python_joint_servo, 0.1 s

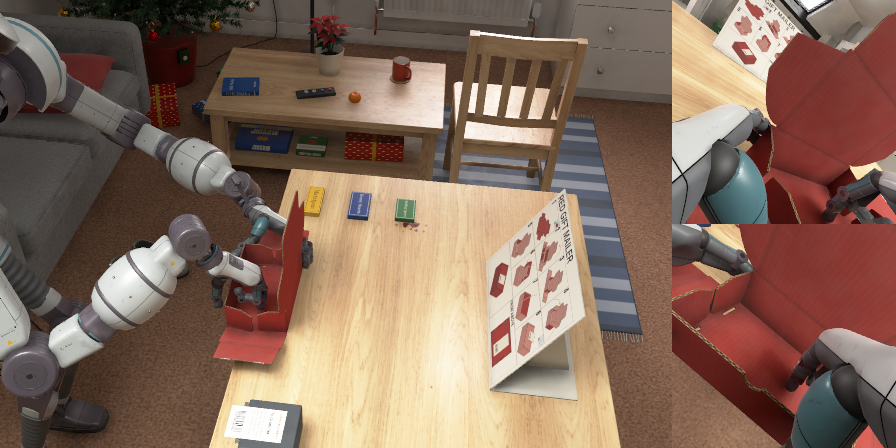R joints 44 14 -29 116 10 -94 24, 645 -44 798, -9 -2 -100, 98 17 -9, 53, tips 21 7 153, 21 107 155, 8 54 93. L joints 39 41 -31 100 100 -24 19, 690 100 814, 1 -95 -30, -100 -1 0, 119, tips 20 33 141, 30 -149 139, 6 -148 142. Torso joints 450. Base. Camera 1029 -1320 2161, -9 76 -64, 99 14 2
right.servo_j([0.770, 0.245, -0.498, 2.016, 0.173, -1.645, 0.414])
right.gripper.move(0.053)
right.move_thumb(0.021, 0.007, 0.153)
right.move_index(0.021, 0.107, 0.155)
right.move_middle(0.008, 0.054, 0.093)
left.servo_j([0.675, 0.723, -0.546, 1.742, 1.741, -0.425, 0.325])
left.gripper.move(0.119)
left.move_thumb(0.020, 0.033, 0.141)
left.move_index(0.030, -0.149, 0.139)
left.move_middle(0.006, -0.148, 0.142)
torso.move(0.450)
base.move(0.000, 0.000, 0.000)

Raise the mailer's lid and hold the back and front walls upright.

right.servo_j([0.780, 0.238, -0.501, 1.980, 0.191, -1.666, 0.405])
right.gripper.move(0.057)
right.move_index(0.023, 0.115, 0.155)
left.servo_j([0.685, 0.723, -0.554, 1.738, 1.729, -0.423, 0.343])
left.move_thumb(0.023, 0.031, 0.142)
left.move_index(0.029, -0.148, 0.140)
